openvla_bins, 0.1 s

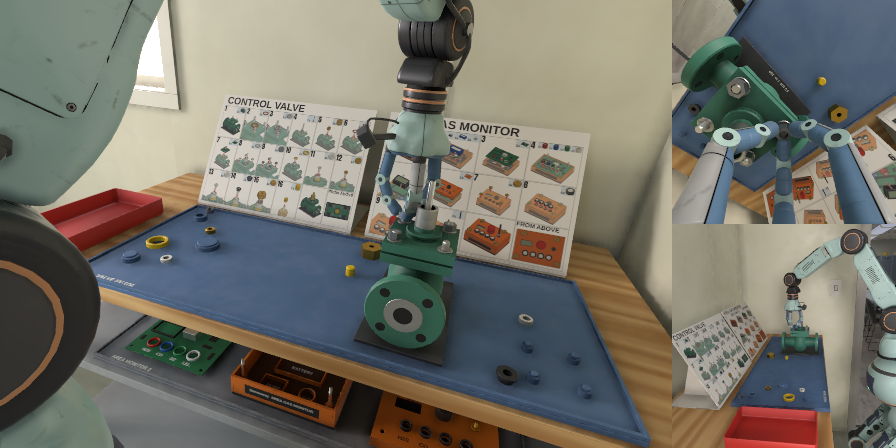R 110 -23 585, -7 91 41, 5 -40 91, 13, tips 0 -15 146, 13 7 146, -11 6 145. Base. Camera 1238, 6 -91 -41

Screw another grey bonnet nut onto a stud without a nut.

128 128 128 125 155 138 0 128 128 128 128 128 128 128 128 128 128 128 128
